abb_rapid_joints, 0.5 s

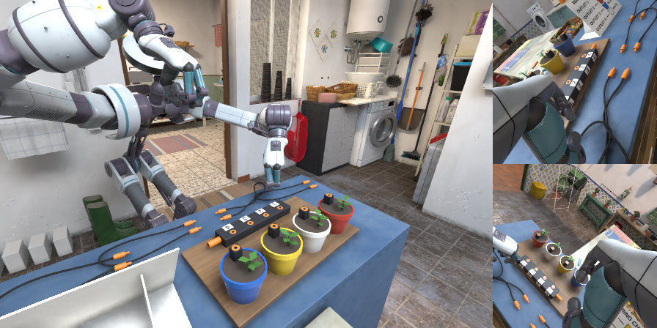R joints -15 116 82 109 89 -84 44, 701 -328 348, 1 -1 -100, 100 0 1, 17, tips 24 31 133, 26 83 135, 8 54 93. L joints 110 23 -63 88 74 -72 0, 824 -84 56, 0 0 -100, -51 86 0, 12, tips 24 -34 133, 26 -80 136, 8 -54 93. Torso joints 284. Base. Camera 1166 -744 455, -51 76 -39, 83 56 0
T_ROB_R: MoveAbsJ [-14.5,115.6,82.2,108.5,88.9,-84.3,43.9], vmax, fine, tool0;
T_ROB_R: g_MoveTo 17.0;
T_ROB_R: Set_thumb [24.5,31.2,133.1];
T_ROB_R: Set_index [25.6,82.8,134.9];
T_ROB_R: Set_middle [8.4,54.3,92.7];
T_ROB_L: MoveAbsJ [109.8,23.0,-63.0,88.4,73.6,-72.5,0.0], vmax, fine, tool0;
T_ROB_L: g_MoveTo 12.0;
T_ROB_L: Set_thumb [23.7,-34.3,133.2];
T_ROB_L: Set_index [25.9,-79.6,135.6];
T_ROB_L: Set_middle [8.3,-53.9,93.1];
Set_torso [284.3];
Set_base [0.0,0.0,0.0];

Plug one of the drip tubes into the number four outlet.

T_ROB_R: MoveAbsJ [-14.5,115.7,82.3,108.5,89.0,-84.4,43.9], vmax, fine, tool0;
T_ROB_R: g_MoveTo 16.8;
T_ROB_R: Set_thumb [24.6,32.0,133.7];
T_ROB_R: Set_index [25.6,84.0,135.4];
T_ROB_R: Set_middle [8.4,54.1,92.8];
T_ROB_L: MoveAbsJ [108.4,22.7,-64.5,87.9,72.7,-70.0,-0.6], vmax, fine, tool0;
T_ROB_L: g_MoveTo 10.0;
T_ROB_L: Set_thumb [24.1,-37.1,133.3];
T_ROB_L: Set_index [26.4,-79.6,135.4];
T_ROB_L: Set_middle [8.3,-54.9,93.1];
Set_base [0.1,-0.1,0.0];
